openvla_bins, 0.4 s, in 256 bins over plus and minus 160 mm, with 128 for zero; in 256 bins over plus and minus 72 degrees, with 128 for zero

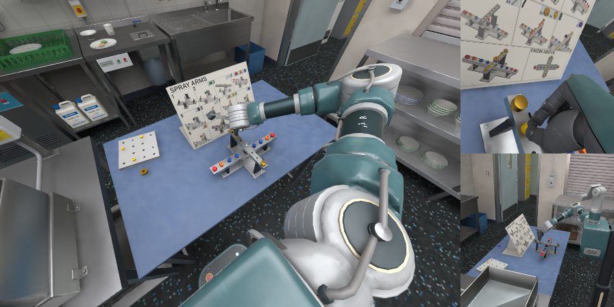R 31 -98 721, -1 55 83, 18 -82 54, 0, tips 14 39 124, 17 49 125, 7 43 71, -10 40 63, -21 39 57. Base. Head -35 54. Camera 650, 0 -58 -81

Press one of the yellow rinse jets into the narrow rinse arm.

127 126 126 128 128 128 0 128 127 128 128 129 128 128 128 125 128 128 127 128 129 126 128 128 128 128 128
